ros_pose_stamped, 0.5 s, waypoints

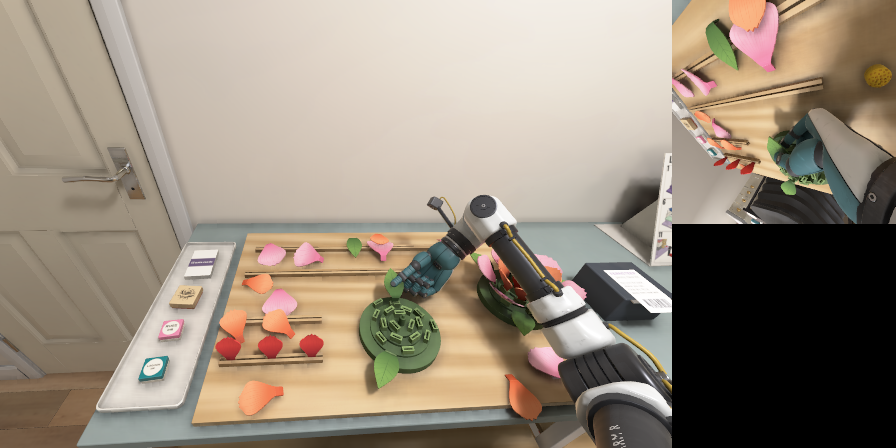R 442 -336 69, -17 98 -8, 21 -4 -98, 0, tips 15 38 124, 17 51 125, 7 45 62, -10 43 56, -22 42 51. Base. Head -24 30. Camera 132 -42 515, 73 -35 -59, -41 -91 4
pose: {position: {x: 0.4419, y: -0.3364, z: 0.0691}, orientation: {x: -0.722, y: -0.133, z: -0.010, w: 0.679}}
gripper: {position: 0.0000}
thumb: {thumb_x: 0.0151, thumb_y: 0.0383, thumb_z: 0.1241}
index: {index_x: 0.0168, index_y: 0.0508, index_z: 0.1246}
middle: {middle_x: 0.0066, middle_y: 0.0447, middle_z: 0.0624}
ring: {ring_x: -0.0102, ring_y: 0.0434, ring_z: 0.0558}
little: {little_x: -0.0221, little_y: 0.0422, little_z: 0.0511}
base: {forward: 0.0000, left: 0.0000, turn_left: 0.000}
head: {pan: -0.420, tilt: 0.524}

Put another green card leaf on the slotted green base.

pose: {position: {x: 0.4408, y: -0.3358, z: 0.0593}, orientation: {x: -0.722, y: -0.133, z: -0.010, w: 0.679}}
thumb: {thumb_x: 0.0160, thumb_y: 0.0452, thumb_z: 0.1221}
index: {index_x: 0.0179, index_y: 0.0440, index_z: 0.1220}
middle: {middle_x: 0.0066, middle_y: 0.0447, middle_z: 0.0623}
ring: {ring_x: -0.0103, ring_y: 0.0430, ring_z: 0.0557}
little: {little_x: -0.0215, little_y: 0.0417, little_z: 0.0512}
